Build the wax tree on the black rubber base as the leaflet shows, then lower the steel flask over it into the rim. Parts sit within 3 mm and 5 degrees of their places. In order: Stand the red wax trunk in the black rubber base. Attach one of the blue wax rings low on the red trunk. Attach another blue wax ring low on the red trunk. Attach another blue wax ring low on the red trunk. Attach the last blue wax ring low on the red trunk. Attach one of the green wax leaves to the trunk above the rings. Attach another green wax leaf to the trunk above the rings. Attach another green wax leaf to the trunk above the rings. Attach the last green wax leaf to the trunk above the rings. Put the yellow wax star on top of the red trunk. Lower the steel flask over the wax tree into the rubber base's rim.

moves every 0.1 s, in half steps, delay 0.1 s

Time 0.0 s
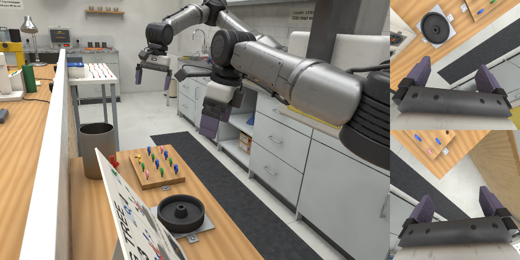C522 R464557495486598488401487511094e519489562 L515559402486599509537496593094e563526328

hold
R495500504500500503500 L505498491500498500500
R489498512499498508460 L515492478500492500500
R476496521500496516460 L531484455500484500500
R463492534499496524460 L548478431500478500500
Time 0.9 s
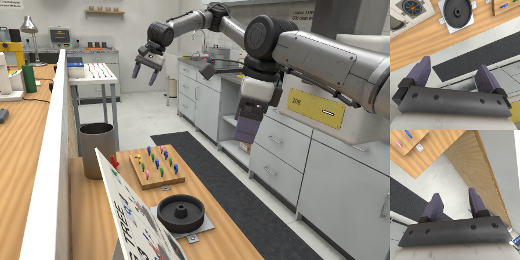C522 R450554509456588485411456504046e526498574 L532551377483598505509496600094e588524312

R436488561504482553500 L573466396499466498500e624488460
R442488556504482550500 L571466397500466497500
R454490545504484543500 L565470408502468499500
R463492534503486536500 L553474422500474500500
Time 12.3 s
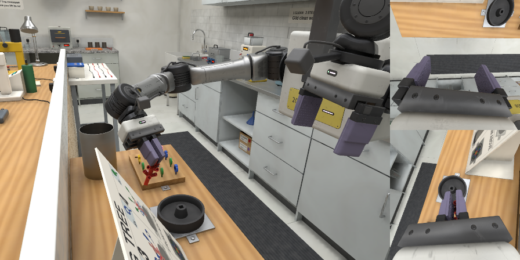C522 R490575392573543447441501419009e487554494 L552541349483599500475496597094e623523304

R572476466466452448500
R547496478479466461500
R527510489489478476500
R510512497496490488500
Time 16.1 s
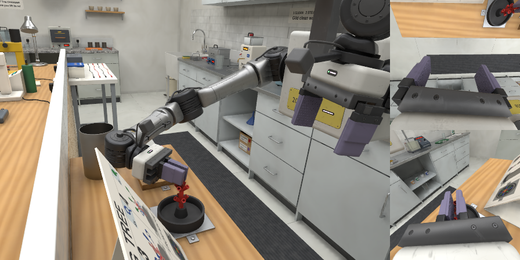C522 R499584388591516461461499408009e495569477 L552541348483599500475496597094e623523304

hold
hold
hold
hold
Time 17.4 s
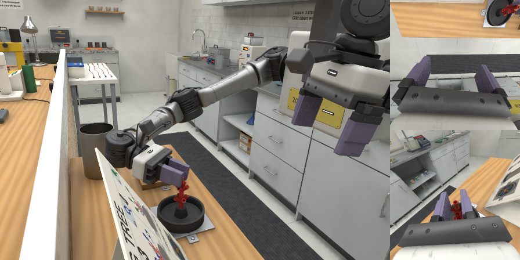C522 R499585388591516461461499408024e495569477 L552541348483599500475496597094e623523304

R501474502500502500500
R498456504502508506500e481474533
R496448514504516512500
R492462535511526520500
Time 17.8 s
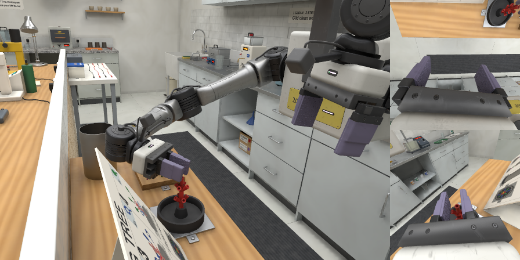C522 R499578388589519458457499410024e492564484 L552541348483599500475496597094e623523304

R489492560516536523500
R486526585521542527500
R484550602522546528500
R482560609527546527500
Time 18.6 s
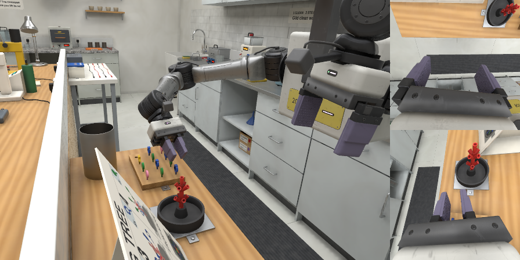C522 R493592424539563433414500449024e491551536 L552541349483599500475496597094e623524304

R495562532513518507500
R499548511
R498532501503502500500
R498520501
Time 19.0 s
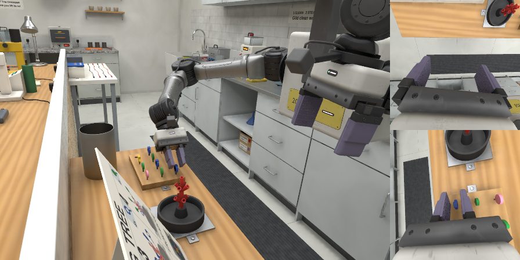C522 R492604431529570434409500460024e492552539 L552541348483599500475496597094e623524304

R500510500
R500502500
hold
hold
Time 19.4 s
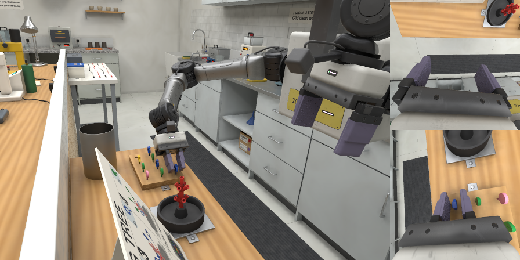C522 R492606431529570435409500460024e493553539 L552541348483599500475496597094e623524304

hold
R503500500500500500483
hold
hold
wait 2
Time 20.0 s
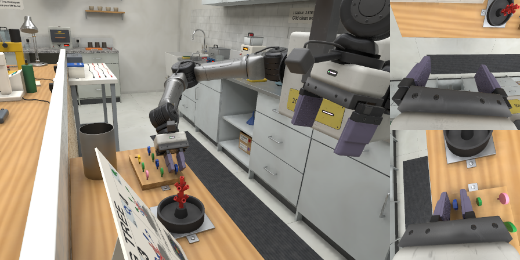C522 R492606431529570435409500460011e493553539 L552541348483599500475496597094e623524304

hold
hold
hold
R500494500500500500497
R500488500
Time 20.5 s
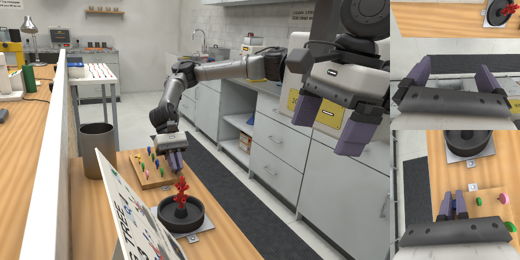C522 R492605431529570435409500460008e493552539 L552541348483599500475496597094e623524304

R500478500
R503470498501500502500
R513458477508500504500
R527448453515500506500
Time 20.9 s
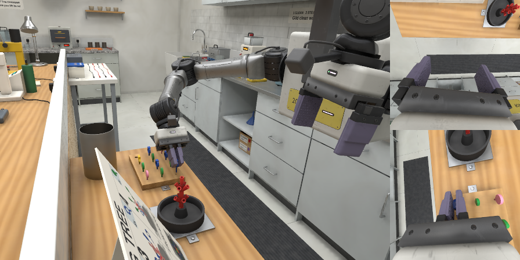C522 R493599429528572436409500460008e491549538 L552541349483599500475496597094e623524304

R541448429523498510500e466438412
R548456416528498513500e466430387
R549460410530500515500e473432366
R542462405530500515500e486434358
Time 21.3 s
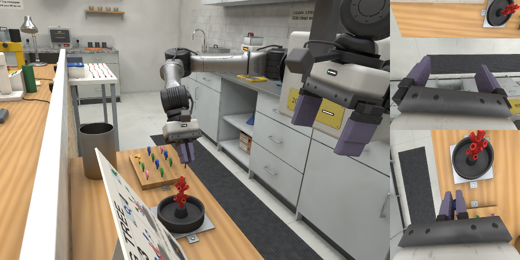C522 R502589413522585451409500459008e485535515 L552541348483599500475496597094e623523304

R527460402532500515500
R509460399532500515500
R497462397530500515500
R490466401530500515500
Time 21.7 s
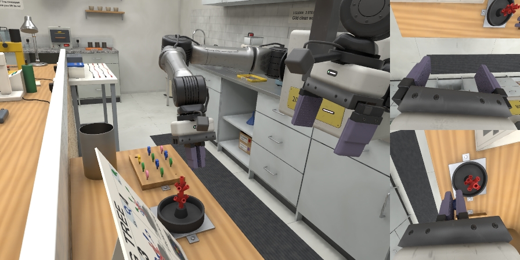C522 R505581391512595472409500459008e487523484 L552541348483599500475496597094e623523304

R489486412530500515500
R491512431526498513500
R492546458522498511500
R493570482519500511500
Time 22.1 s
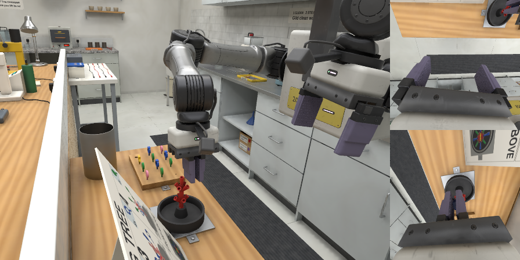C522 R503583376503600492409499458008e496522460 L552541348483599500475496597094e623523304

R494572499513500507500
R497552505507500505500
R497530505
R498512504
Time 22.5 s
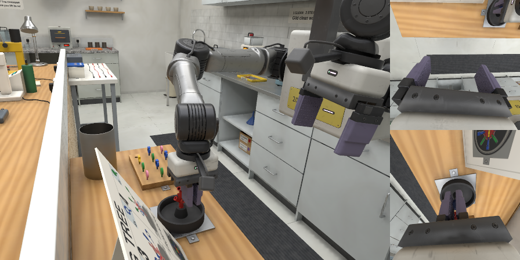C522 R503595377499600498409499458008e498528456 L552541348483599500475496597094e623523304

R498502501500500500500
hold
hold
hold
R500502503
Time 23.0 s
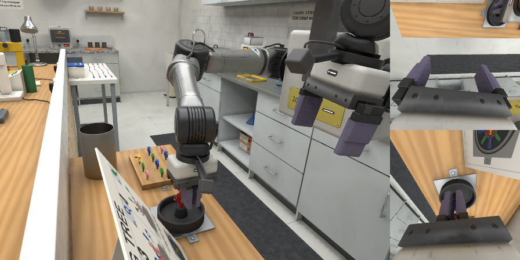C522 R502595377499600498409499458008e498528456 L552541348483599500475496597094e623523304

R498504504
R498506507
R496508508
R495510509
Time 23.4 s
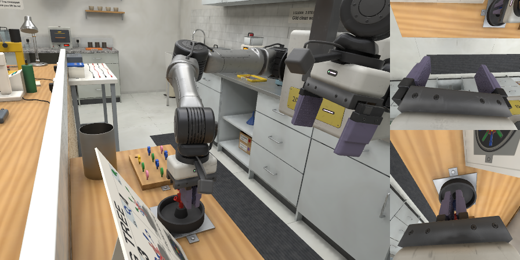C522 R502596378499600498409499458008e497528457 L552541348483599500475496597094e623523304

R496510508
R498508507
R498506507
R498504504
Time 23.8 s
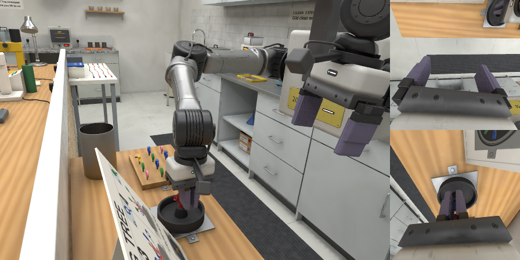C522 R501598380499600498409499458008e496529459 L552541348483599500475496597094e623523304

R498502501500500500516
hold
hold
hold
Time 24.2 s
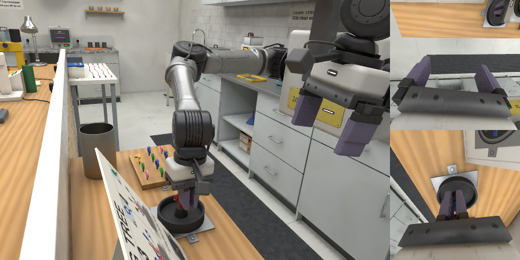C522 R501598380499600498409499458022e496529459 L552541348483599500475496597094e623523304

hold
hold
hold
hold
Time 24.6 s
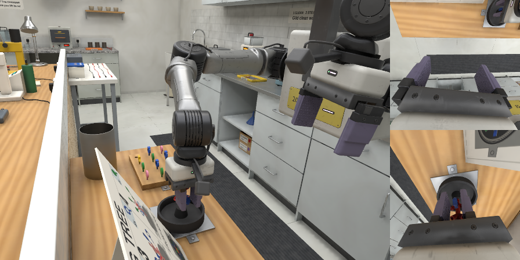C522 R501598380499600498409499458024e496529459 L552541348483599500475496597094e623523304

hold
R502490499
R503476495499500498500
R504450492496500498500
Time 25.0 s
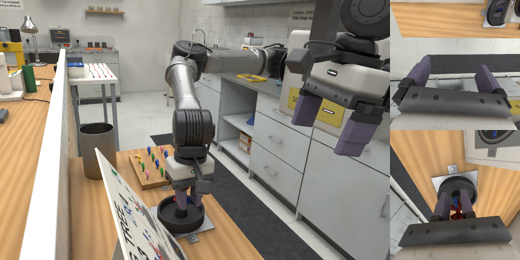C522 R501596379500600498409499458024e496528459 L552541348483599500475496597094e623523304

R502430496492500496500
R496426514488500494500
R491440537483500491500
R482472571478500489500
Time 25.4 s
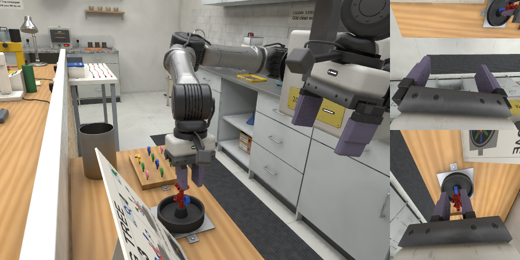C522 R501581382503599489409499458024e493521467 L552541348483599500475496597094e623523304

R475502594477500487500
R471520608474502487500
R470524613473502486500
R470528616473500486500e486540656
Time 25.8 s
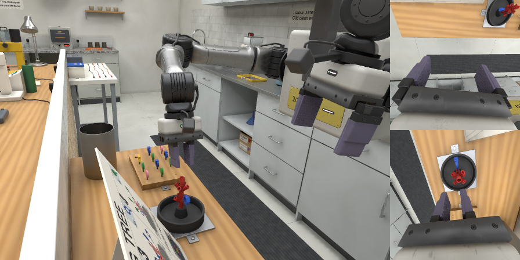C522 R495584403512595471409499459024e485527497 L552541348483599500475496597094e623523304

R470528616473500486500e502540657
R470526613474500487500
R470526613474500487500
R470524613474500487500
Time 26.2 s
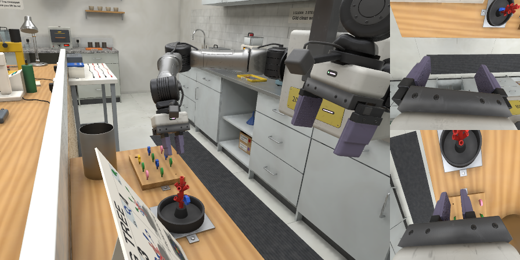C522 R488590431522584451409500459024e488536530 L552541348483599500475496597094e623523304

R470528613474500487500
R473532604474500487500
R476540586478500489500
R484548556484500492500
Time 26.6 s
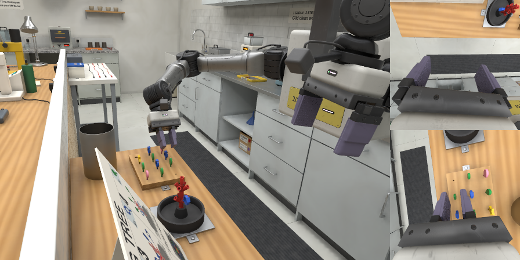C522 R483596450528574439409500459024e498545553 L552541349483599500475496597094e623523304

R491552530489500496500e516522520
R496544511
R498532504
R500518500
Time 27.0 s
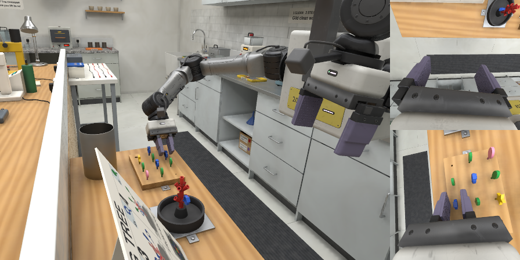C522 R482605454529570435409500459024e500549555 L552541348483599500475496597094e623523304

hold
hold
R500500500
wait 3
R501500502500500500483
hold
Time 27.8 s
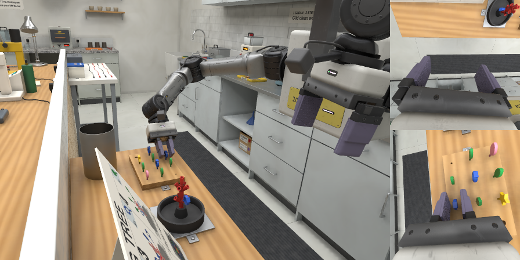C522 R482606454529570435409500459024e500549555 L552541348483599500475496597094e623523304

hold
hold
hold
hold
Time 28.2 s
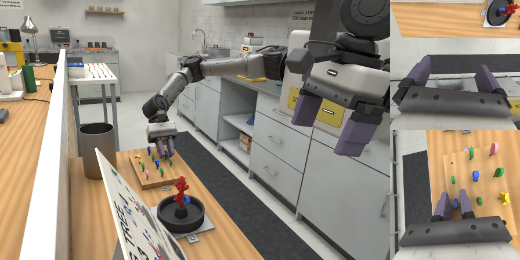C522 R482606454529570435409500459009e501549555 L552541348483599500475496597094e623523304

hold
hold
R500500500500500500497
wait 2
R500494500
R500488500
R500478500
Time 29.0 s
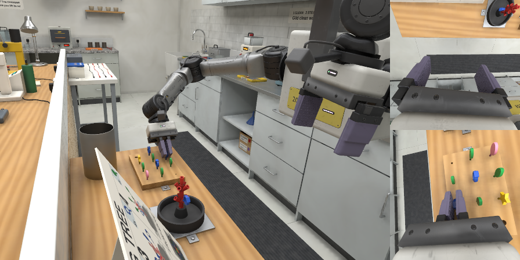C522 R482605454529570435409500459008e501549555 L552541348483599500475496597094e623523304

R500470497500502500500
R495452484507514502500
R489442467514526504500
R481452441519540505500e467444455
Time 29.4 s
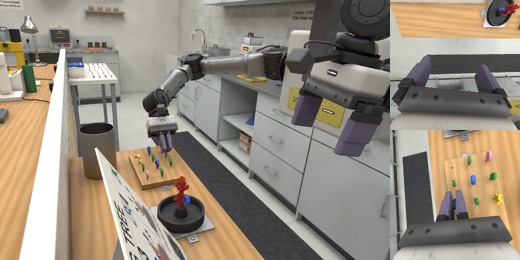C522 R481595451521574436405500468008e499544555 L552541349483599500475496597094e623523304

R476472422524550504500
R473486409525554503500
R472494404528558500500
R476496399529562498500
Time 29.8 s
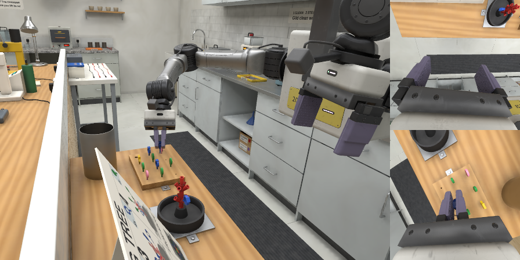C522 R476592433498585448400501506008e489533535 L552541349483599500475496597094e623523304

R482496394531564494500
R495498391533566489500
R512496390530568486500e494472331
R528496391528568483500
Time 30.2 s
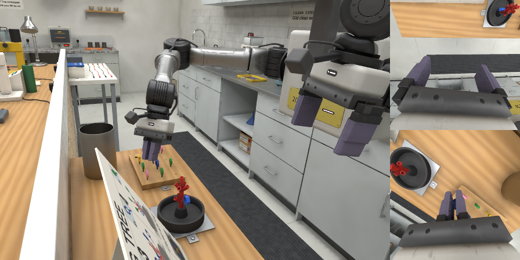C522 R474591413485594470411501545008e484528502 L552541348483599500475496597094e623523304

R537496392527568479500
R540502399523564477500
R537508412518558478500
R530514435513546482500
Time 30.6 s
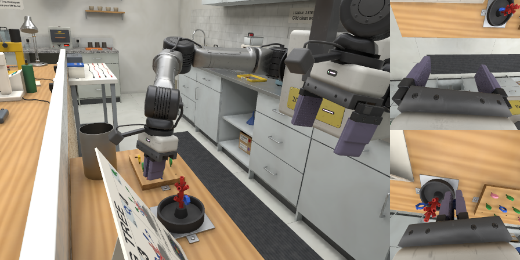C522 R482591389493600495446500584008e491529471 L552541348483599500475496597094e623523304

R521520463507530487500
R512518483502516493500
R505510496
R502504499500502500500
